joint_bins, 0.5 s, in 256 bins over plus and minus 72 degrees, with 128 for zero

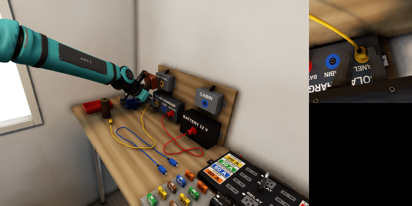R joints -35 -1 117 -33 23 43, 660 370 60, 68 23 -69, -32 95 0, 26. Camera 441 -390 436, 26 86 -43, 96 -27 3

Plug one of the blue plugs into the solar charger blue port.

125 120 132 108 151 167 97
